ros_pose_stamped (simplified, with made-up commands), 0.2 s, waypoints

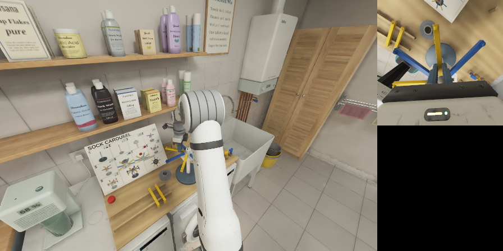R 594 -84 1109, 0 0 -100, 80 -60 0, 11. Base. Camera 7 115 1658, 78 -34 -52, -40 -92 0
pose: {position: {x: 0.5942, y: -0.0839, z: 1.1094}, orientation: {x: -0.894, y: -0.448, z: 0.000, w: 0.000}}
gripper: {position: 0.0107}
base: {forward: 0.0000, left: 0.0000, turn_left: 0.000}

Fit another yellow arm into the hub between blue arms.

pose: {position: {x: 0.5941, y: -0.0837, z: 1.1082}, orientation: {x: -0.894, y: -0.448, z: 0.000, w: 0.000}}
gripper: {position: 0.0000}
base: {forward: 0.0001, left: 0.0000, turn_left: 0.000}
